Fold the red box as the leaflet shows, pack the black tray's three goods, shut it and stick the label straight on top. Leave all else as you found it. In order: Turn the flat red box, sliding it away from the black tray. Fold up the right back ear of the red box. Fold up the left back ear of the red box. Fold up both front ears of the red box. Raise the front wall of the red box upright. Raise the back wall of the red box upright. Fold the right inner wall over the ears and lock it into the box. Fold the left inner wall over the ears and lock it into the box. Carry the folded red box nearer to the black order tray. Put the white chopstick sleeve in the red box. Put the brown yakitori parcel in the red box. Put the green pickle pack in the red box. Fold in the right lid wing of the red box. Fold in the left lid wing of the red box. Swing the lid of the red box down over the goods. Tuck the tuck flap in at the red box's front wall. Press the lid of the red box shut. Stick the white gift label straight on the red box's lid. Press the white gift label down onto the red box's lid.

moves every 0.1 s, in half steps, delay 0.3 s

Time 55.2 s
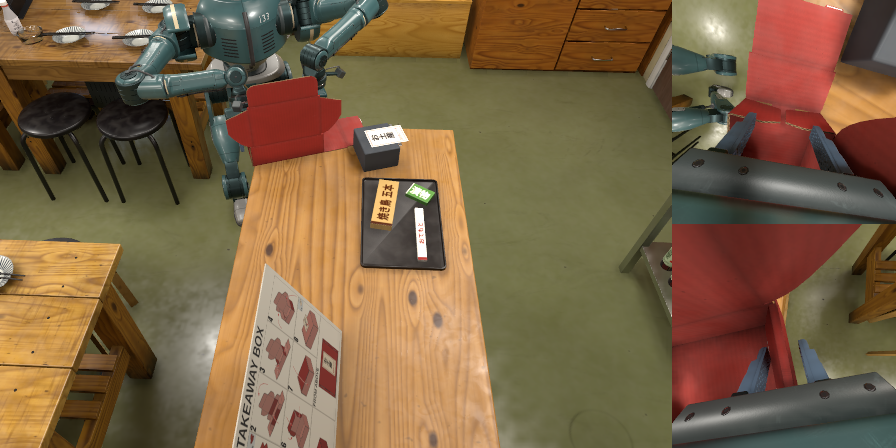C550 R436767543514587452404500473038e355726564 L487757564500600499527499404075e529694626

hold
R493502493500502503493
hold
R494506495500500503493
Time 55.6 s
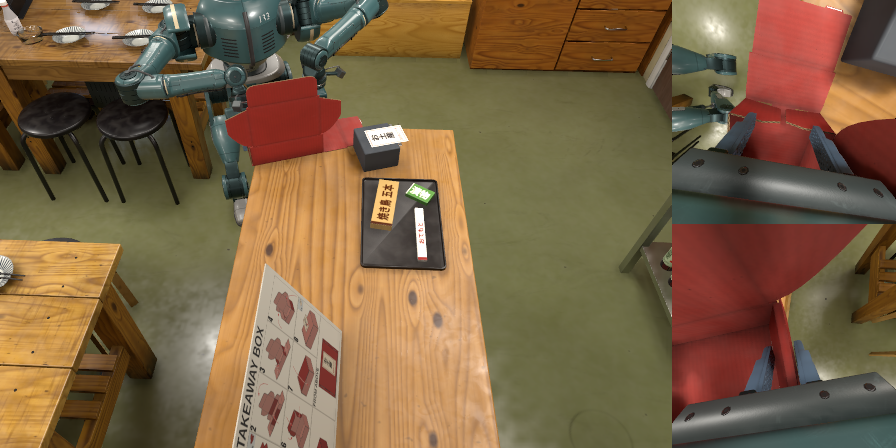C550 R437767544515586452404501472027e355726564 L487757564499600499527499404075e529694626

hold
R496508496500500506493
hold
hold
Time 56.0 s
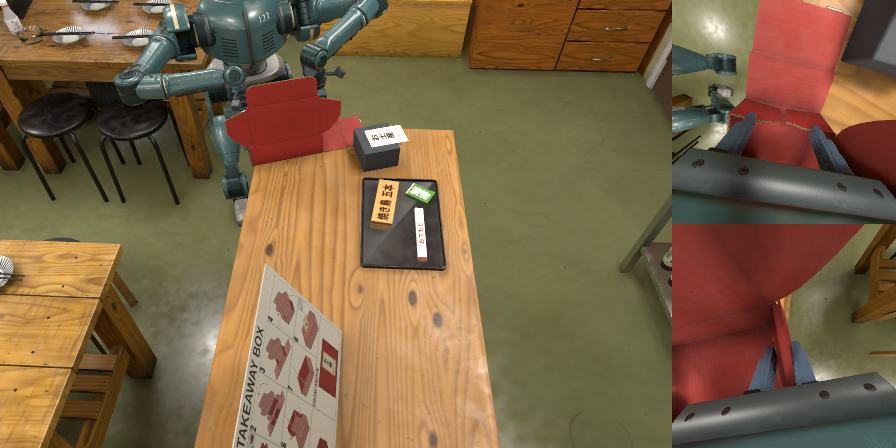C550 R437766544516586452404502472021e354726564 L486757564500600499527499404075e529694626

R498510496499500504493
R498510496499500504493
hold
R500512497502500504494
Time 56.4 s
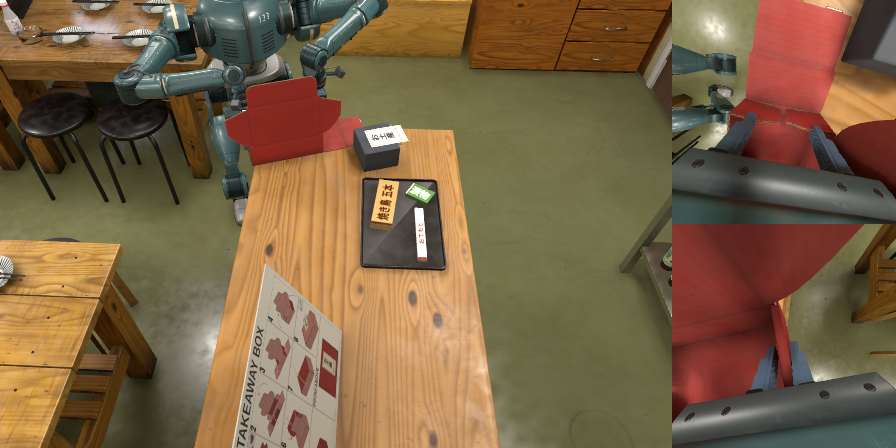C550 R436766544515586452404502473018e354726564 L486757564500600499527499404075e529694626

hold
R504510498501498501496
hold
hold
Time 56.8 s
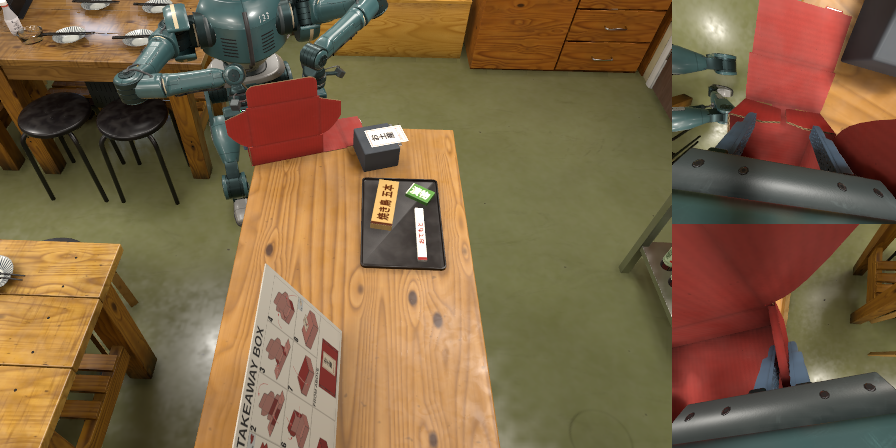C550 R436766543514586451404501473011e354726564 L486757565500600499527499404075e529694626

R504526498501500501500
R504542498501500501497
R503558500
R503568500
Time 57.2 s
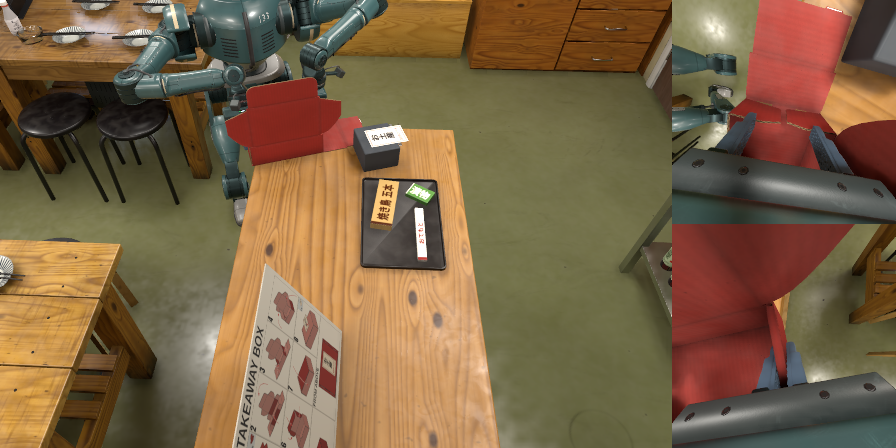C550 R435766543514586451404500473009e354726564 L486757565500600499527499404075e529694626

R503562500
R503546500
R503526500
R504510498
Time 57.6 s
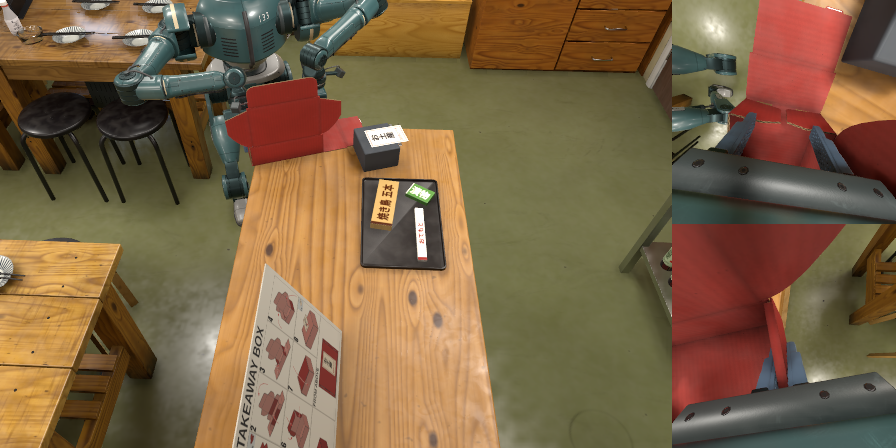C550 R436770543514586450404500473010e354727564 L486757565500600499527499404075e529694626

R504506498
hold
hold
R504504498 L522486509503508500510
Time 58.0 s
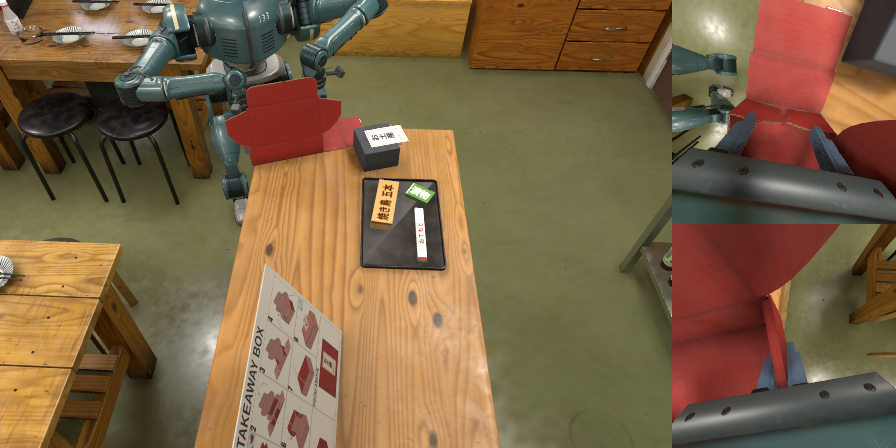C550 R436770543514586451404500473009e354728564 L486757565500600499527499404075e529694626

R504502498 L542450517501518499513
L566444518497540500500
L581466519499560501503
L593494518500570500500e544520544
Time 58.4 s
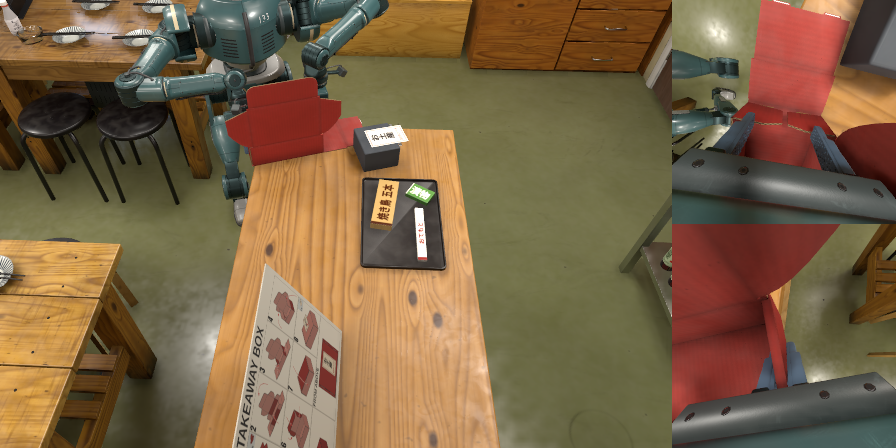C550 R436770543513586451404500473009e354728564 L489754566500600501524501403083e529694627

L593506518500572500500e540522543
L586520520500572500500
L584536519501572499505
L580548517500574497500
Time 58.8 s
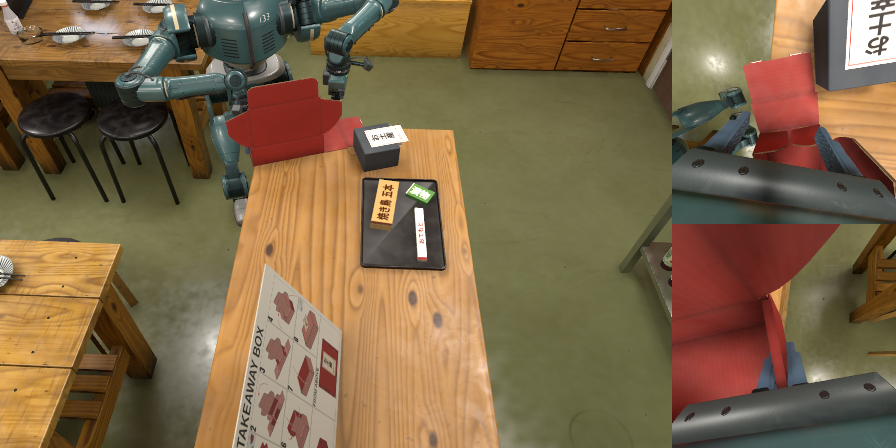C550 R436770543513587452404500473009e354727564 L506748570499600500482500402090e538696637

L576552519499574499500
L576552519500574500500
L577552520500572500505e522532535
L576552519500572500500e518526533
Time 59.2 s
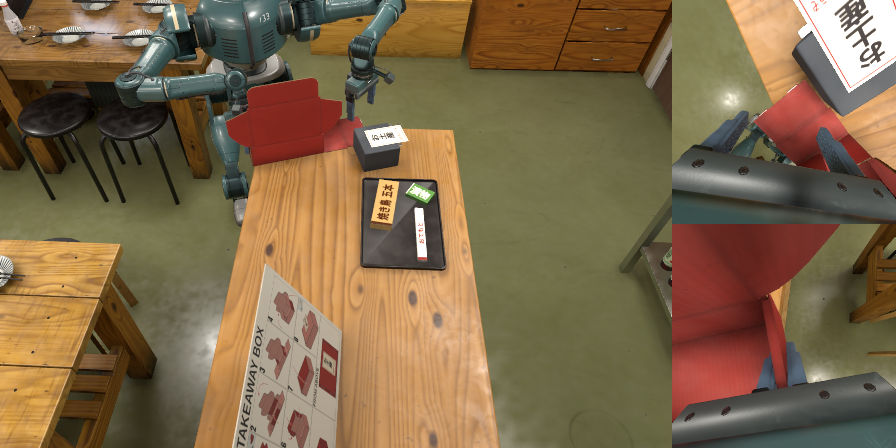C550 R436770543513586452404500473009e354727564 L523756574500600500435500424095e545703644

L571550518499568499500
L544532511499544499500
L517512505
hold
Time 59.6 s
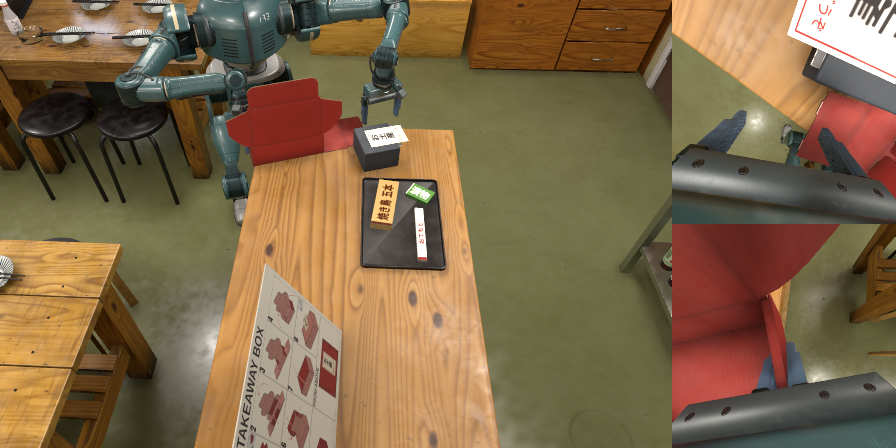C550 R436770543514586452404500473009e354727564 L539767578499600500406500467100e550710652

hold
hold
hold
R497502500
R496502502
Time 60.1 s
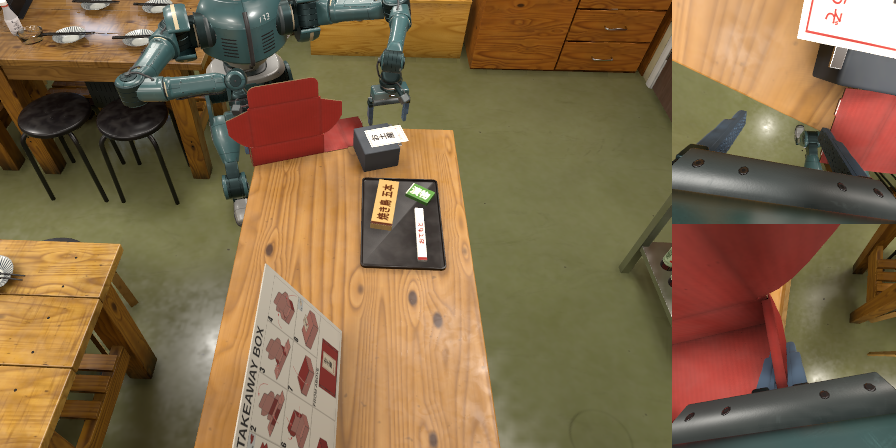C550 R436770543514586452404500473009e354727564 L543770579500600500402500479100e551713654

hold
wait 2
L494522503
L487540502
L479534499
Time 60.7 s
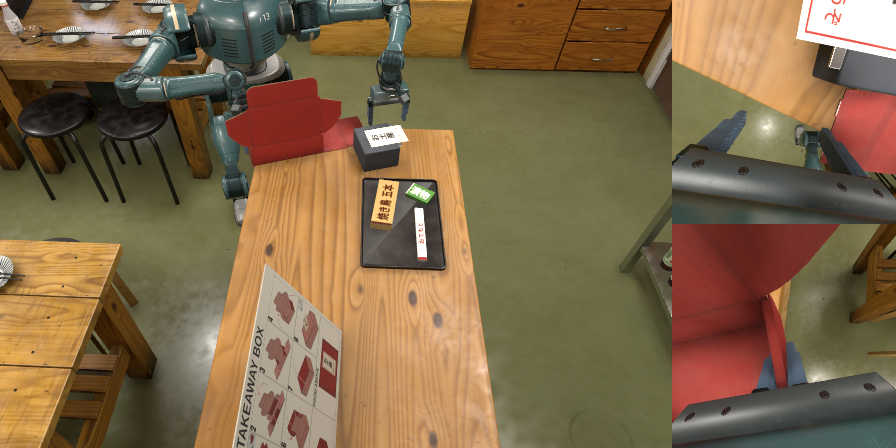C550 R436770543514586452404500473009e354727564 L543769579500600500402500479100e551713654

L473514494
L477500495487500496500
L487492496473500494500
L493484499464500494500
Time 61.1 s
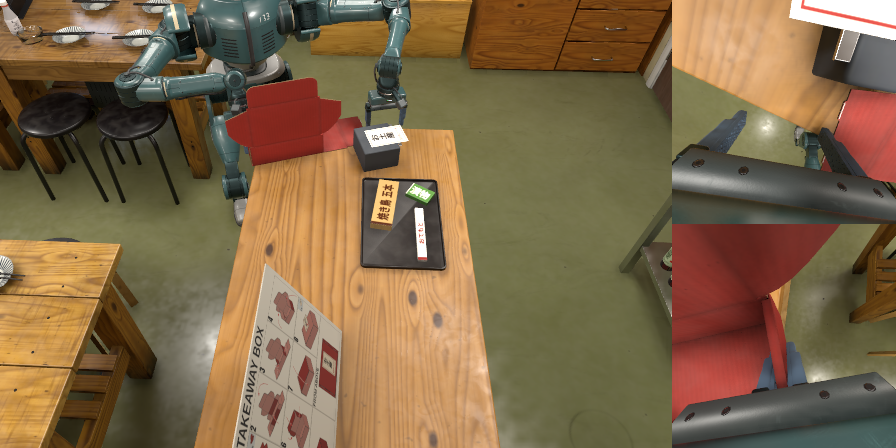C550 R436770543513586452404500473009e354727564 L541774579500600499402500479100e552714654

L494476497464500494500
L490474499467494497500
L487474502470488500500
R504502501 L487474505475486501500
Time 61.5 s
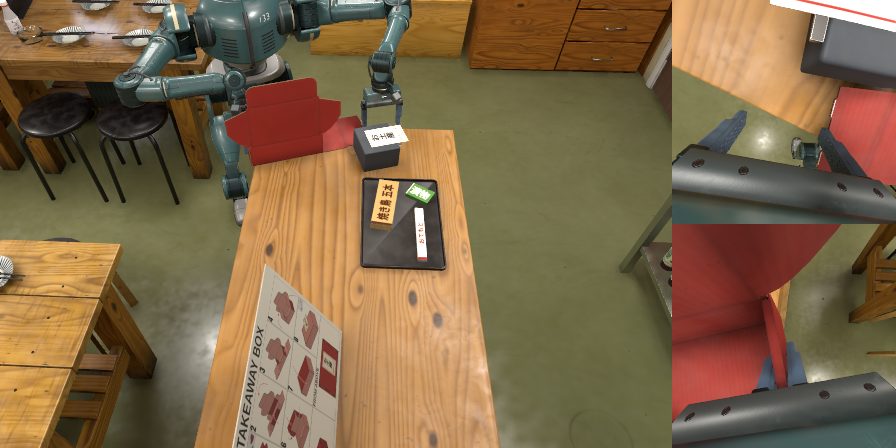C550 R435770543513587452404500473009e353727564 L539773579504599484402500478099e553716661

L486474503476486502500
L486474498479494505500
L484472491480504509500
L481470488482510510500
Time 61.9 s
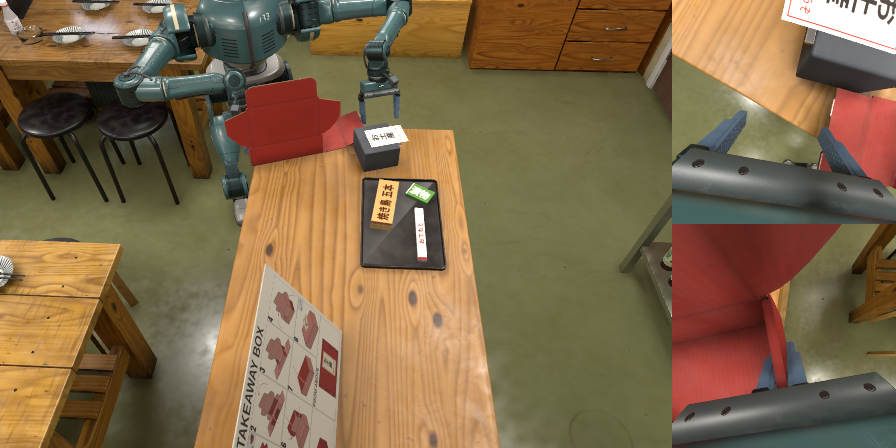C550 R435770543513587452404500473009e353727564 L538768580509593465404498471100e555718671

L481470488485512510500
L477472487488512513500
L473472485492512514500
L471472484493512516500
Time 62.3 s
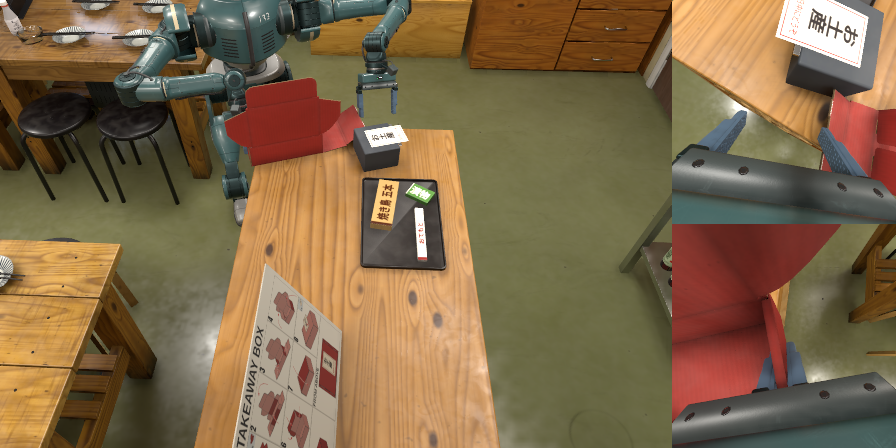C550 R435770543513587452404499473009e353727564 L535762578505587452405489472100e555720676

L468474484495514517500
L464480483495514517500e498486490
L458488483495514517500e498486487
L454492482495514517500e499496483
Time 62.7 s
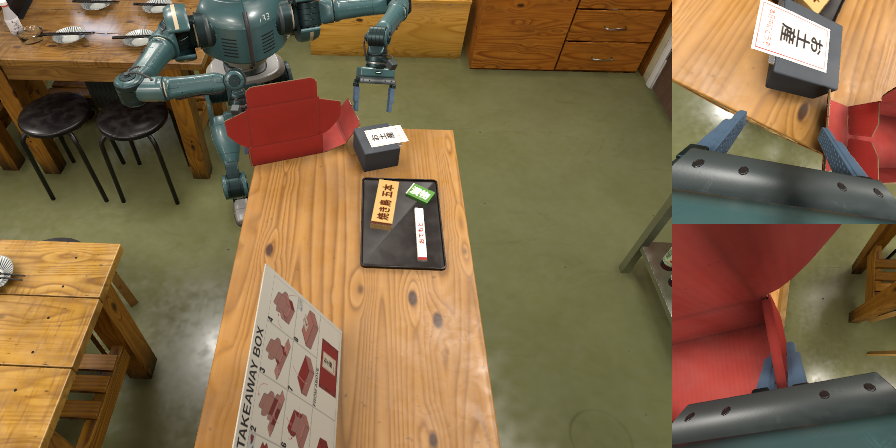C550 R435770543513587452404500473009e354727564 L530756576492584446404479481100e555720677

L451496479495514517500e499498477
L433500472494516521500
L413504467491518527500
L406512466491520530500
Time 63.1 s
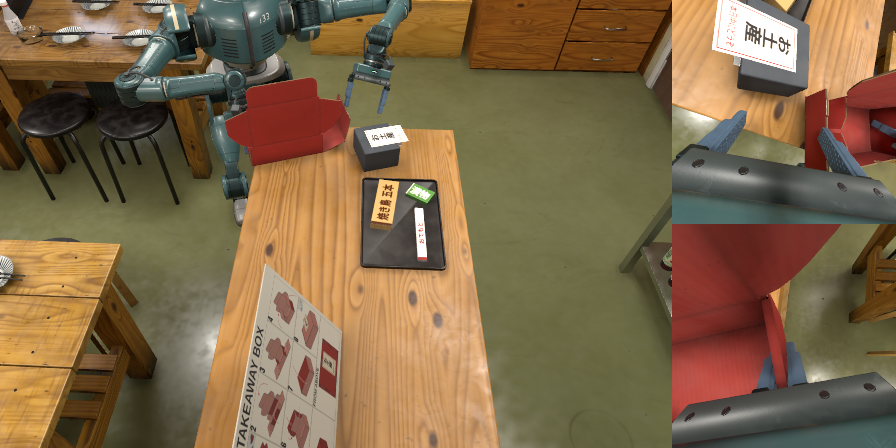C550 R435770543513587452404500473009e354727564 L522753572476580445406466491100e555718674

L408516466492518529493
L420514474495510517500
L429512482496504507493e492492459
L442506489500500500493e492480468
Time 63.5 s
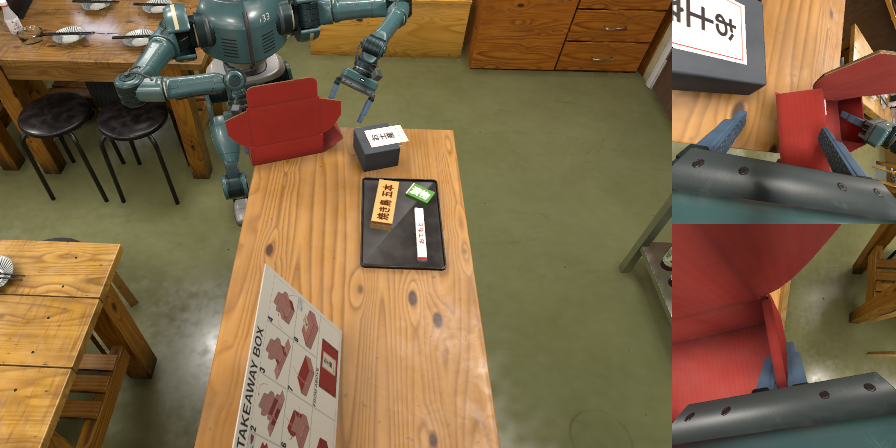C550 R435770543513587452404500472009e354727564 L505754566456571445414450505100e555718667

L452504496501498496493
L455498516502494489493
L456498532505490483500
L467512526509486476500
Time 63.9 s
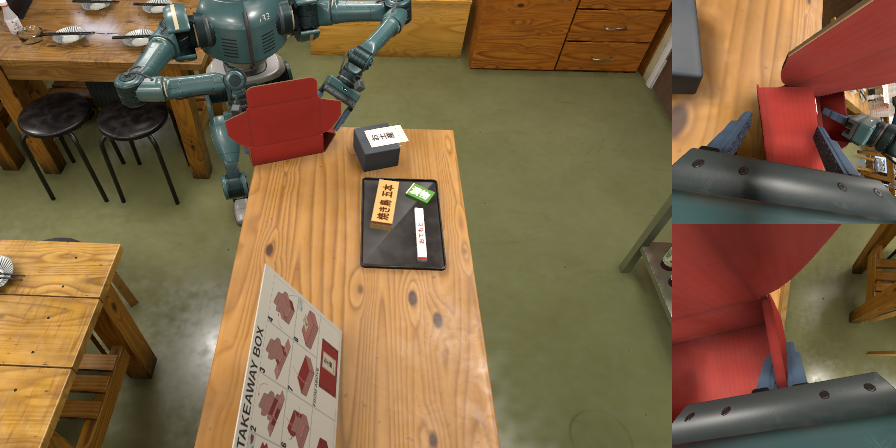C550 R435770543513587452404500473009e354727564 L490756561448565446418443510086e553717658

L485528508509482470493
L500536492510482469500
L508534483510480469493
L512530481510480469500e461462442
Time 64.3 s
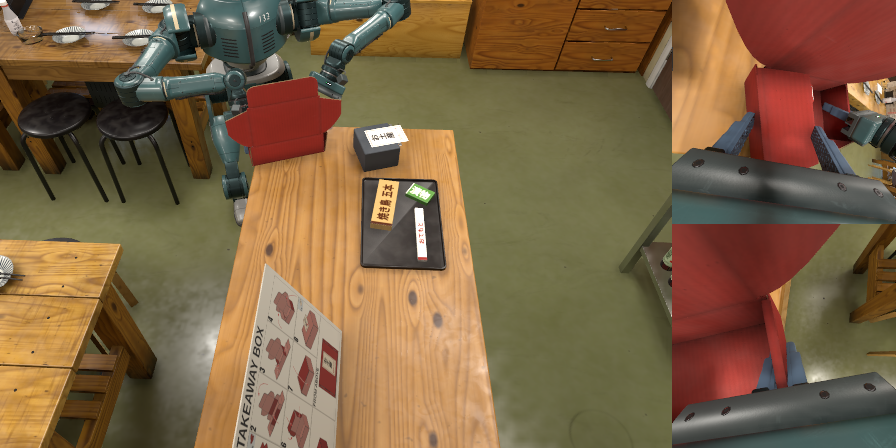C550 R436770543514587452404500472009e354727564 L482756566459573445412453503079e551710654

L515528481509480467493
L518524481509480467500
L519522485509482467493
L519514488508486474500
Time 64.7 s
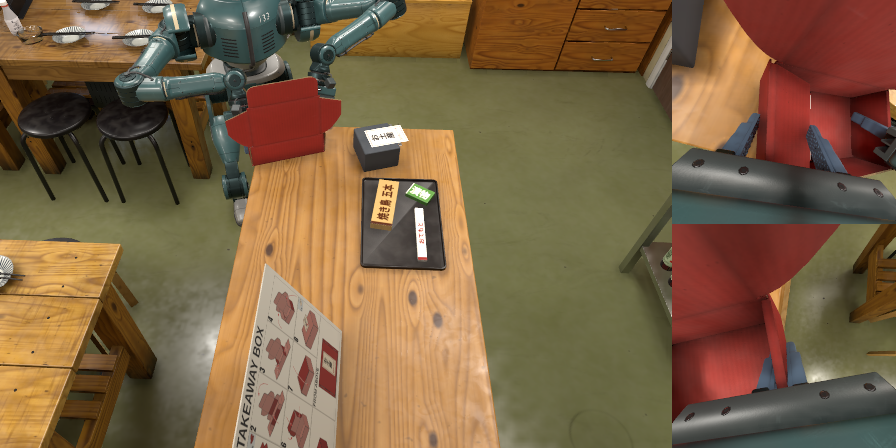C550 R436770543514587452404500472009e354727564 L482763563485583446404474487066e544703643

L521510492507488481493
L520504497503494491500
L516502501500500497493
L511500502499502501500
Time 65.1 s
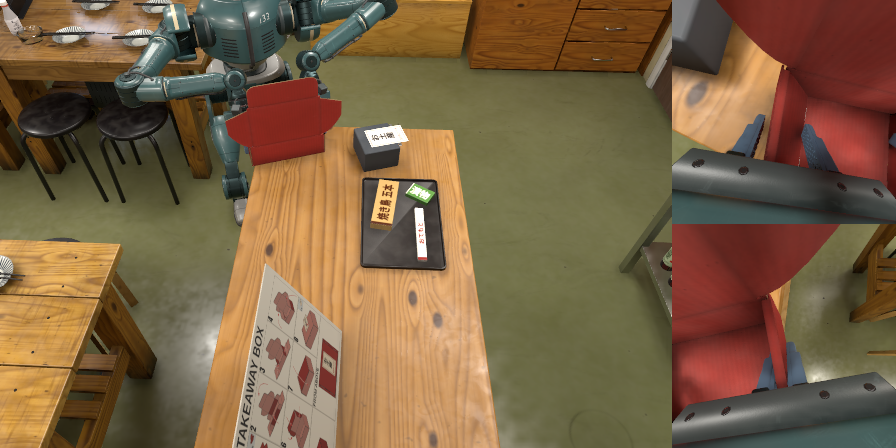C550 R436770543514587452404500473009e354727564 L486767560510587451403496474052e536698632

L504500501499500501493
hold
L504500501501500499493
L504500501501500499500
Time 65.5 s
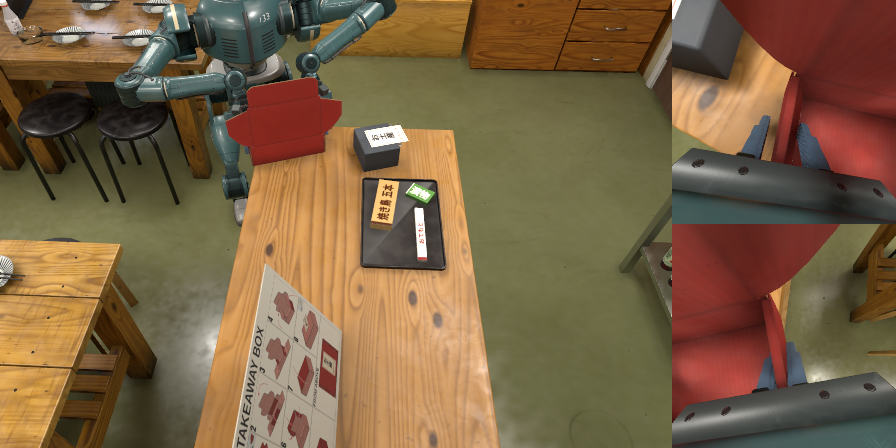C550 R436770543514587452404500473009e354727564 L489768560514587452404500472039e536698632

L507502501501498499493
hold
hold
L507504501500500497493
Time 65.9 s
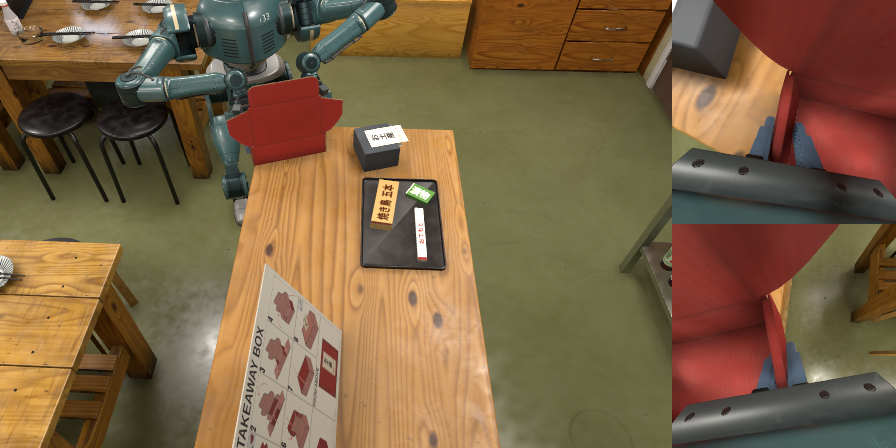C550 R437770544514587452404501472009e354727564 L488768560513587452404499473027e536698632

hold
L504506501
L504506501503500497493
hold
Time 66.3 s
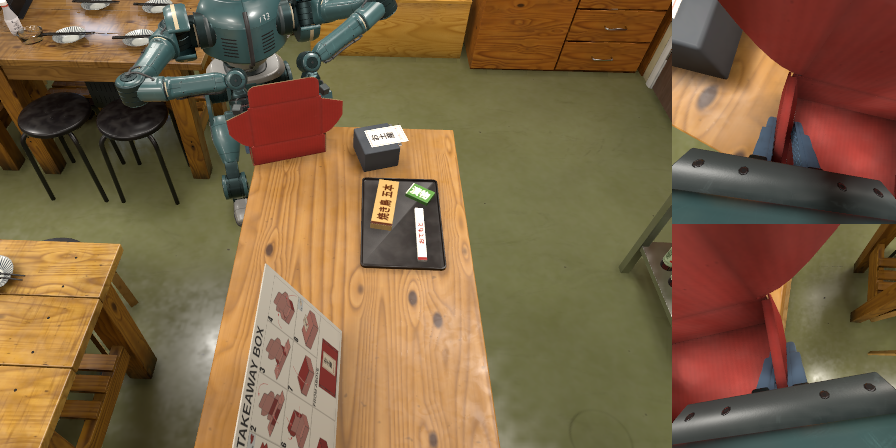C550 R436770544514587452404500473009e354727564 L489767560513586451404498472021e536698633

hold
L501508501503500497493
L501508501501502499500
L500506500499508507494
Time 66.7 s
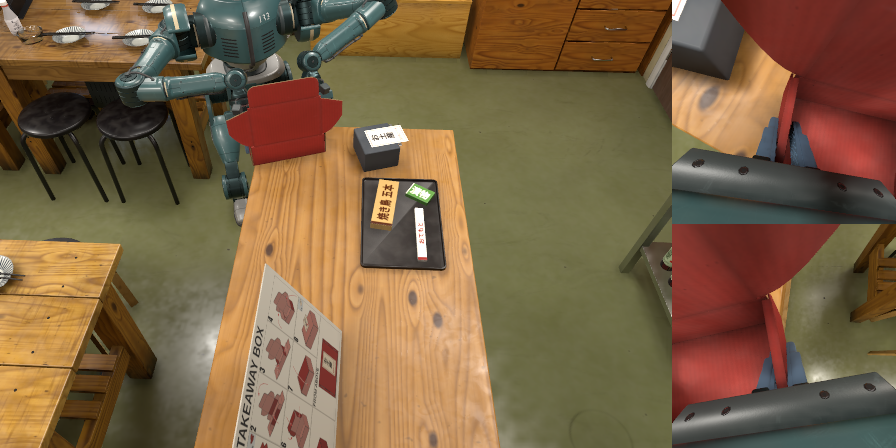C550 R436770544514587452404500473009e354727564 L489767560513586451404498472017e536698633

L500506500498510514500
L500504500498508511496
L500504500499506507500
L500504500499506507500
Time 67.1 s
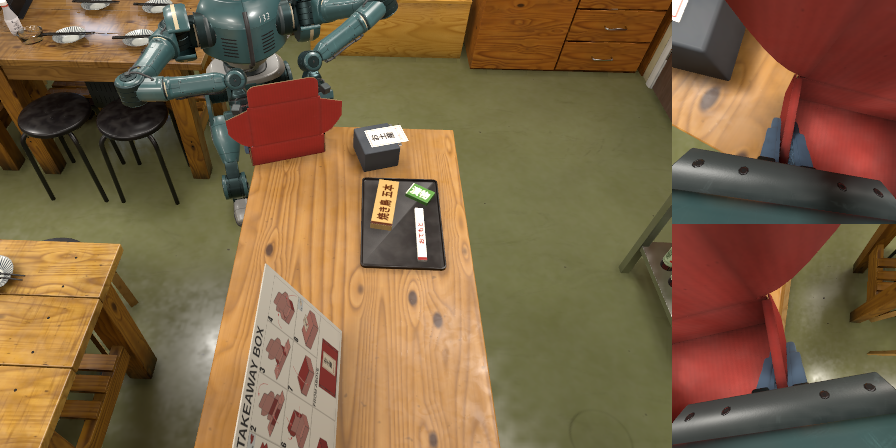C550 R436770543514587452404500473009e354727564 L489767560511586451404497473011e538698634

L500506500500504503500
L501508501504496490500
L501510501505494486500
L501510501503498494500e487488490
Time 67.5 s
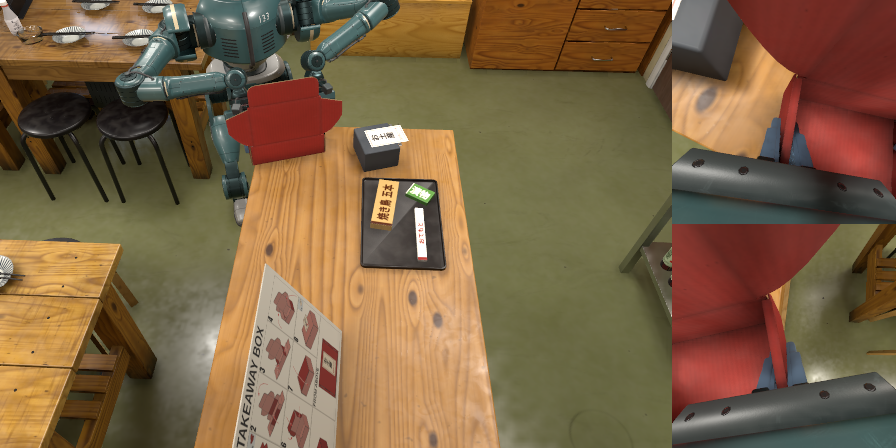C550 R436770544513587452404500473009e354727564 L489767560508586450403494475011e539699635

L500510500500502503500e503500503
L500510500500502503497
L501510501501500501497
L501510501501500501497
